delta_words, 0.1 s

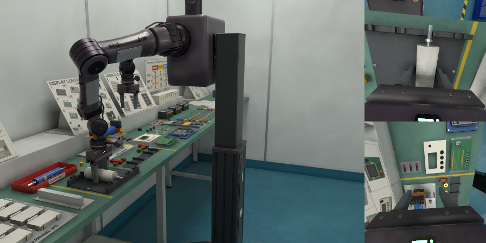R -291 310 1721, 0 100 0, 93 0 -37, 70. L -329 502 1205, 0 100 0, -38 0 -92, 58. Base. Camera 525, 0 22 97, 100 1 0

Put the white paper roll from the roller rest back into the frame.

R right 0 L right 0 tipaway 0 close 21 B500500500
